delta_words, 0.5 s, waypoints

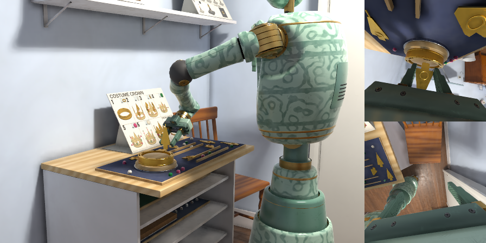R 408 68 2094, 0 100 0, 54 0 84, 110. L -59 343 1525, -43 60 -67, 84 0 -54, 43. Base. Camera 438, 0 17 99, 100 0 0

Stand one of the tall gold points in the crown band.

R left 1 L down 12 near 1 tipaway 0 close 10 B500500500
